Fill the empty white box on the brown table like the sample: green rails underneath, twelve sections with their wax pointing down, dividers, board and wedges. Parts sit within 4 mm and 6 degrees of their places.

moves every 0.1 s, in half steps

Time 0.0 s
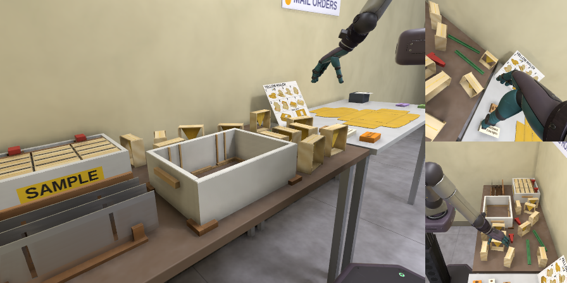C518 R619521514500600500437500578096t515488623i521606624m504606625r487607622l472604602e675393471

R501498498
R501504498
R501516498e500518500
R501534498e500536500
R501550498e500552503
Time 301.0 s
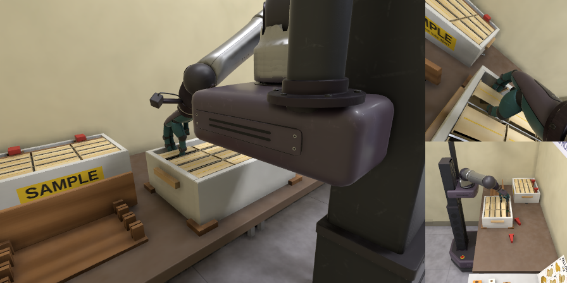C518 R470558418498600503439497579042t516518624i523576626m507575626r490541566l479539560e553466442

hold
Rt500505500i500494500m500494500
Rt500502499i500499499m500499499
Rt501507499i500497499m499497499r500500499l500500499
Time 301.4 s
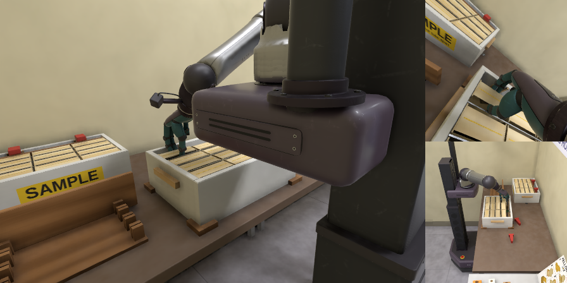C518 R470558418498600503439497579036t515520625i523571626m507571626r490541566l479539560e552466442

Rt501512498i500496499m499496498r500500497l500500497
Rt501513497i500494499m500494498
Rm500494498r500500497
Ri499493499r500500497l501501498
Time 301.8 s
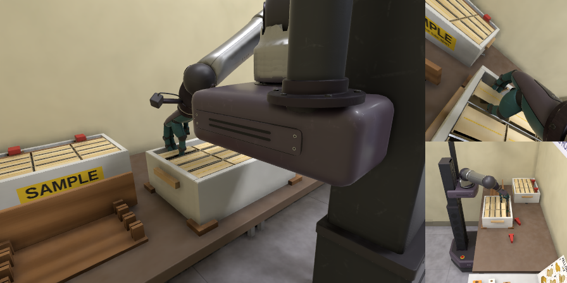C518 R470558418498600503439497579034t515522624i524571625m507571625r490540562l479540557e552466442

Rl501501498
Rr500500497l501501498
Ri499494499l500500498
Rr500501497l500500498
R501498498
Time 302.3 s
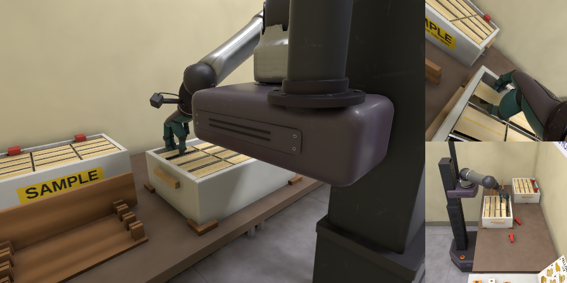C518 R470558418498600503439497579034t515521624i523571626m506571625r490541558l479540553e553466442

R501496498500498503500l500501498
R501494498t500512498r499501498
R501494498496498499500
R500496497493498496500
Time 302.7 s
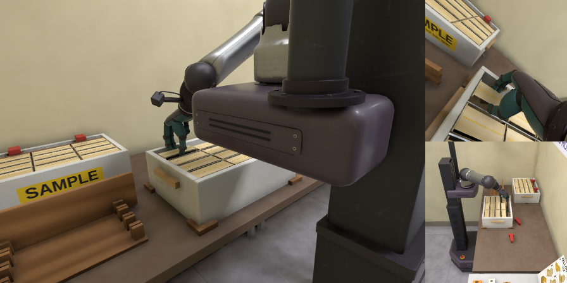C518 R470558418498600502438498578034t515521624i523571626m506571625r490542556l478541552e554465442

R500496497492500493500
R501498496492500493500
R501498496492500493500
hold
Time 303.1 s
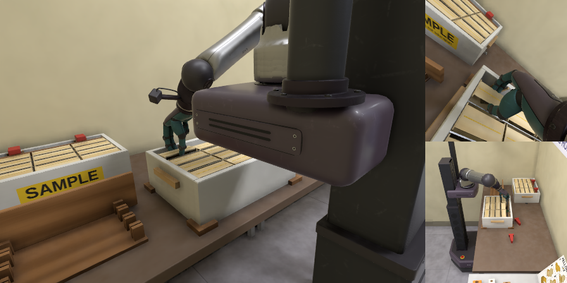C518 R470557417502600497438504578034t515521624i523571626m506571625r490542556l478541551e553462441

R501500498
R501502498
hold
hold
hold
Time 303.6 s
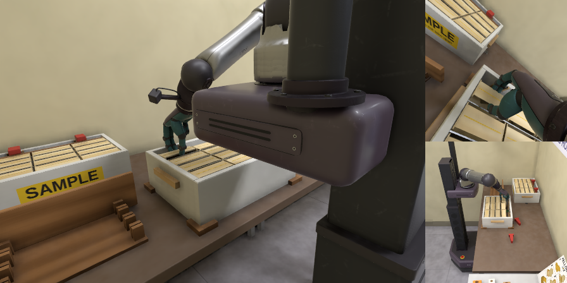C518 R470558417502600496438504578034t515521624i523571626m506571625r490542556l478541551e553461441

R501498498t501509499i500495499m500495499r500501500
R500496500t500503500i500498500m500498500
R500494500t500499500i500501500m500501500r500499500
R500492500t500497500i500504500m500504500r500499500
R501488498
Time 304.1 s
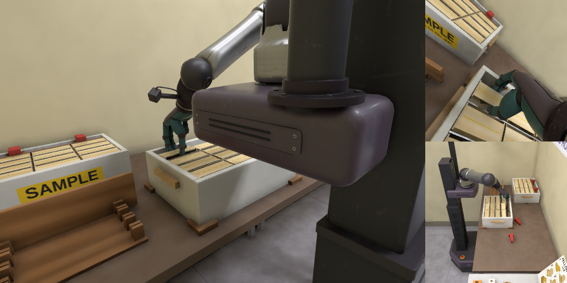C518 R470557417502600496438504578039t515519624i524573626m506574625r490541556l478541551e553461441

R501482498e507488495
R501470498i500502500m500501500r500500502l500499501e508478491
R501464498r500499504e512470489
R501470498l500498505
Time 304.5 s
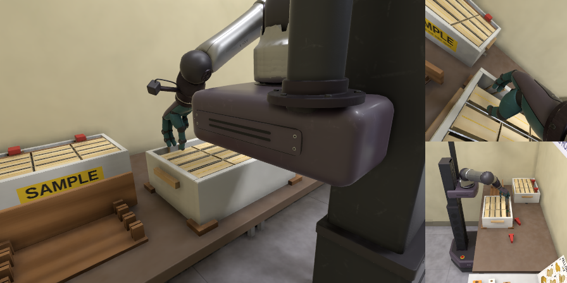C518 R470552417502600496438504578042t515518624i524576626m506575626r490541559l478540553e554457440

Rr500499506
hold
Rr500500504l501500502
Rr500500502l501500502
Rr500500502
